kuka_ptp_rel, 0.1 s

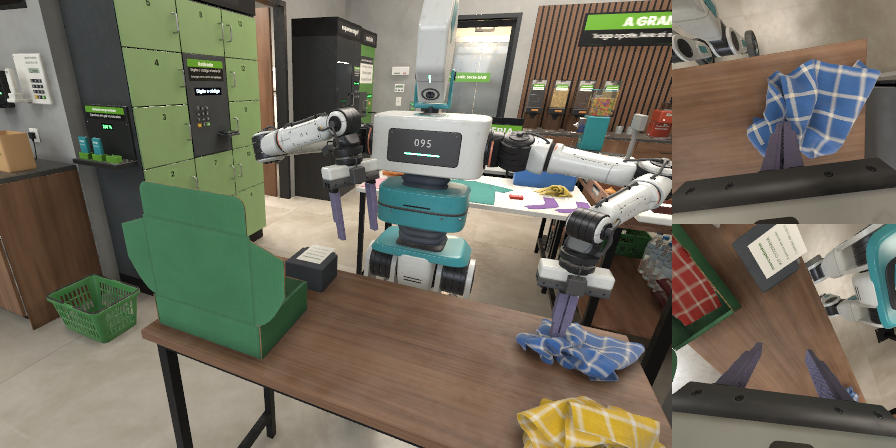R joints 87 34 -70 109 97 -98 25, 407 -85 220, 0 18 -98, -78 62 11, 80. L joints 67 80 -81 115 80 -80 37, 371 387 47, 0 1 -100, -2 100 1, 2. Torso joints 404. Base. Camera 1186 205 558, -85 -38 -36, -42 91 2

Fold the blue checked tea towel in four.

R: PTP_REL {A1 0.00, A2 0.04, A3 0.01, A4 0.07, A5 0.01, A6 0.01, A7 0.03}
L: PTP_REL {A1 0.74, A2 0.55, A3 0.78, A4 0.69, A5 0.83, A6 -1.27, A7 -0.03}
L: GRIP(3.6)
